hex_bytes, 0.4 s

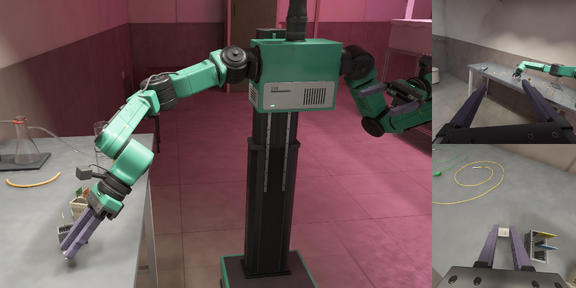R -308 467 589, -58 71 -41, -58 0 81, 24. L 395 218 821, -85 7 -53, -52 -30 80, 80. Camera 510, 0 37 93, 100 0 0

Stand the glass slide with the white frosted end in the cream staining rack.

8228017E2800800800BA3800800800800800800000
